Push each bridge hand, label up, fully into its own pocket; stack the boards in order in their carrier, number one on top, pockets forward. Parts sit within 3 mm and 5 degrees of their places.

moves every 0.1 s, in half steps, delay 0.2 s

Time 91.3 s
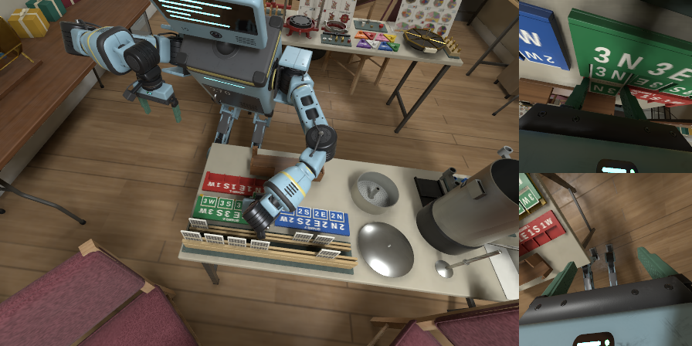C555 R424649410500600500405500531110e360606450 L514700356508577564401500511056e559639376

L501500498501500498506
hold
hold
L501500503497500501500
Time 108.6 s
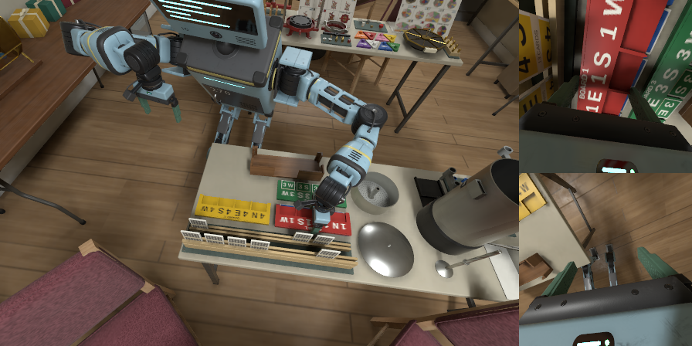C555 R424649410500600500405500531110e360606450 L564703338501600501510499599088e604636402

hold
L500504500501500498510
hold
hold
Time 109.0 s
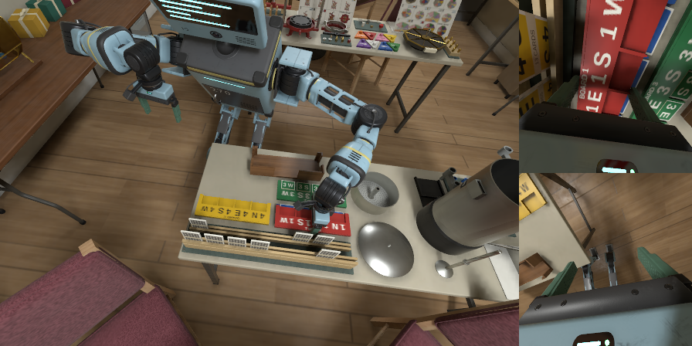C555 R424649410500600500405500531110e360606450 L564704338500600500510500599091e605636402

hold
hold
hold
L503478499
L503460499499498502500
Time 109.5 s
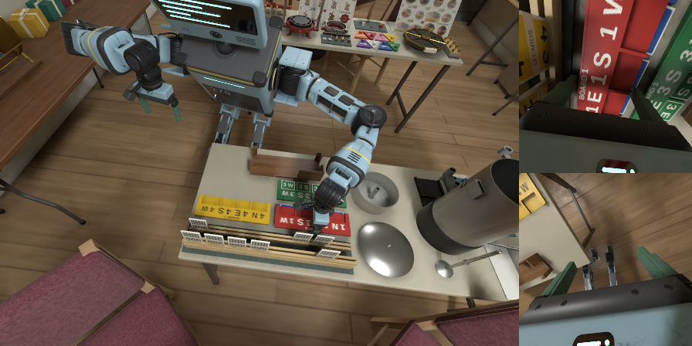C555 R424649410500600500405500531110e360606450 L564704338501600501510499599098e604637402

L503458499491482511500
L504466498481466521500
L507472497476454530500
L507474497473448535464
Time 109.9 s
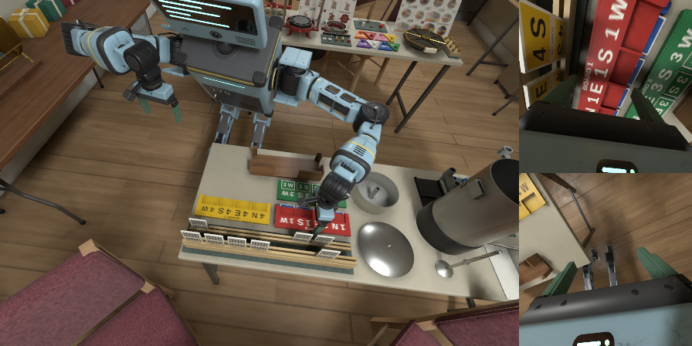C555 R424649410500600500405500531110e360606450 L564696337493600493497507600098e609635407

L508478495472444536500
L507480493472444536500
L507482493470446535500
L508484491470444535500
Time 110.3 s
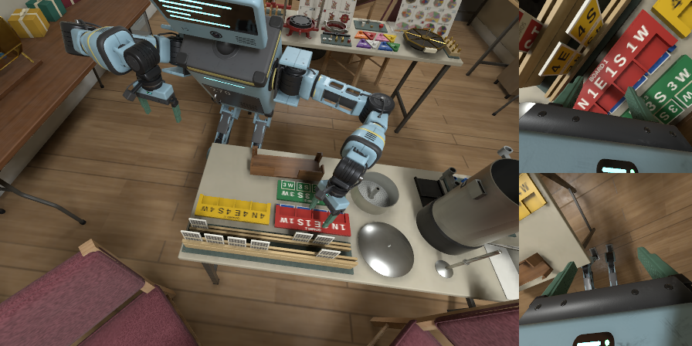C555 R424649410500600500405500531110e360606450 L566691336476591465453520586062e618637422

L509488487472444536500
Re500500500 L507492485473448535500e513512539
L505496484475452531500
L505498482477456528500
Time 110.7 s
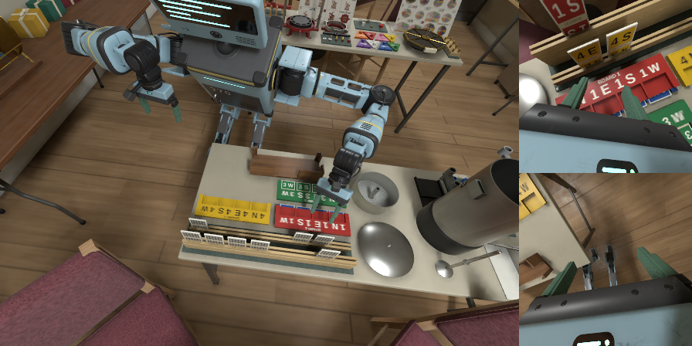C555 R424649410500600500405500531110e360606450 L568688334475575439421520558062e622637432

L505506482479460525500
L504510476480464523500
L500514474483468522500
L499516476487476516500
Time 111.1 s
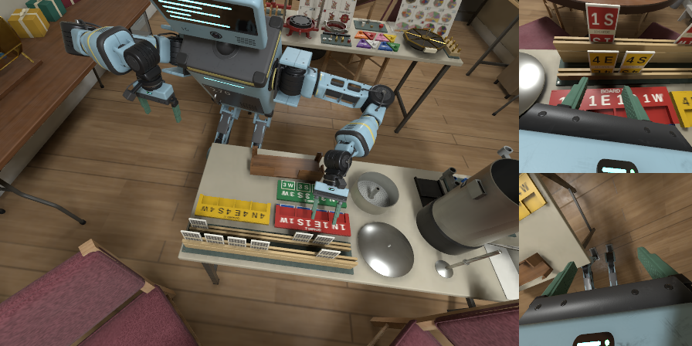C555 R424649410500600500405500531110e360606450 L569689329485557419403508524062e622639433

L501514484492486509500
L501506491497494505500
L501500498499498502500
L500500500
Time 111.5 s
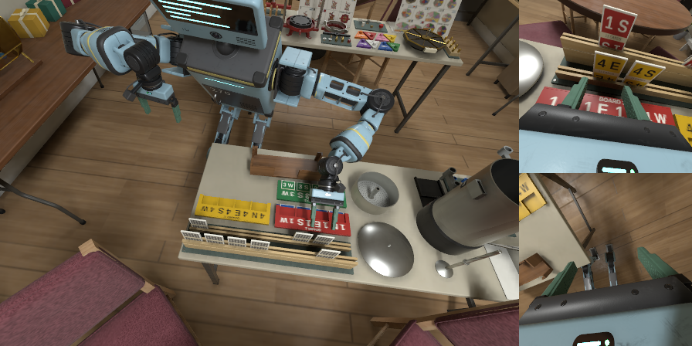C555 R424649410500600500405500531110e360606450 L568692326490551414401500512062e621640429

hold
hold
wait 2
L498510482
L495520463
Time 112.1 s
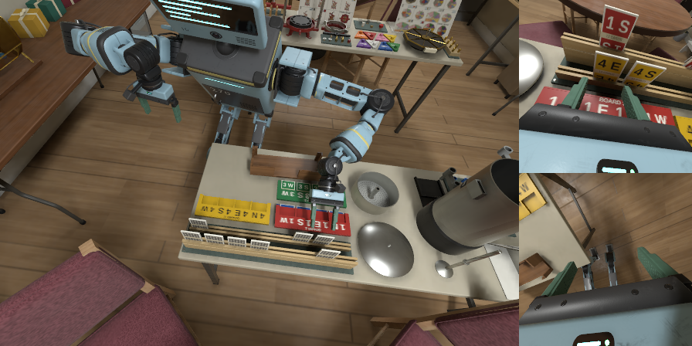C555 R424649410500600500405500531110e360606450 L568692326490551414401500511062e621640429

L495524461
L496520469
L497514479
L499508487
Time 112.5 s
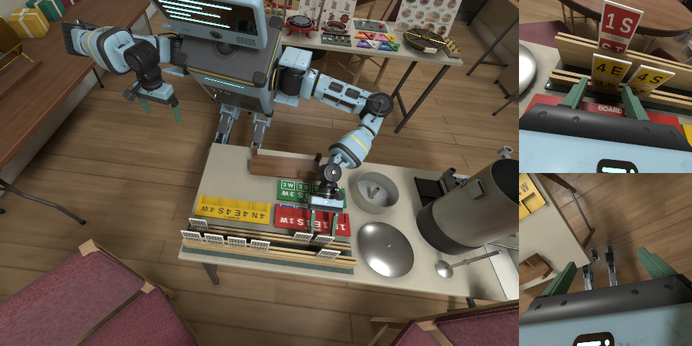C555 R424649410500600500405500531110e360606450 L567696319490551414401500511062e618640421

L500504493
hold
hold
L500500500500500500486
